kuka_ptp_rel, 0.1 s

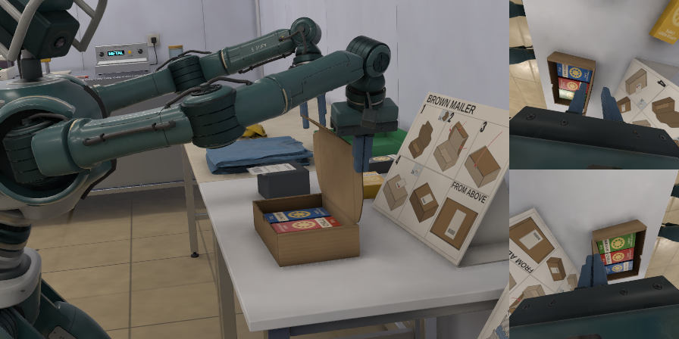R joints 100 26 -86 48 -74 95 -65, 612 -198 994, 0 28 -96, -100 1 0, 2. L joints 100 16 -78 41 -80 101 -62, 613 140 1019, -2 -27 -96, 100 0 -2, 28. Torso joints 306. Base. Camera 213 -1439 1302, 16 96 -23, 98 -17 -7

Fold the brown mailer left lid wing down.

R: GRIP(0.1)
L: PTP_REL {A1 -0.59, A2 1.08, A3 0.10, A4 2.67, A5 -0.10, A6 -1.04, A7 1.24}
